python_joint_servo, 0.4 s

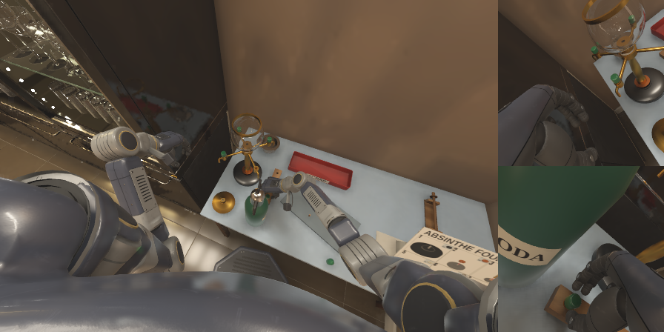R joints 16 24 -56 47 64 -47 -79, 431 -10 54, 0 0 -100, 17 99 0, 27, tips 15 25 124, 23 67 126, 6 69 125, -10 40 66, -21 39 59. L joints 65 8 -31 122 29 -98 -32, 385 313 353, 0 0 -100, -98 19 0, 36, tips 15 -21 124, 23 -72 126, 6 -72 125, -10 -41 66, -21 -39 60. Torso joints 780. Base. Head 12 60. Camera 99 15 885, 49 10 -86, 21 -98 0
right.servo_j([0.275, 0.421, -0.974, 0.814, 1.122, -0.818, -1.374])
right.gripper.move(0.027)
right.move_thumb(0.015, 0.025, 0.124)
right.move_index(0.023, 0.067, 0.126)
right.move_middle(0.006, 0.069, 0.125)
right.move_ring(-0.010, 0.040, 0.066)
right.move_little(-0.021, 0.039, 0.059)
left.servo_j([1.128, 0.133, -0.544, 2.121, 0.500, -1.708, -0.558])
left.gripper.move(0.036)
left.move_thumb(0.015, -0.021, 0.124)
left.move_index(0.023, -0.072, 0.126)
left.move_middle(0.006, -0.072, 0.125)
left.move_ring(-0.010, -0.041, 0.066)
left.move_little(-0.021, -0.039, 0.060)
torso.move(0.780)
base.move(0.000, 0.000, 0.000)
head.move(0.208, 1.042)

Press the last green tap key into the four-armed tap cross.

right.servo_j([0.231, 0.433, -0.953, 0.741, 1.176, -0.782, -1.433])
right.gripper.move(0.014)
right.move_thumb(0.015, 0.031, 0.124)
right.move_index(0.023, 0.057, 0.125)
right.move_middle(0.006, 0.062, 0.125)
right.move_ring(-0.010, 0.040, 0.065)
left.move_ring(-0.010, -0.041, 0.065)
left.move_little(-0.021, -0.039, 0.059)
head.move(0.210, 1.042)
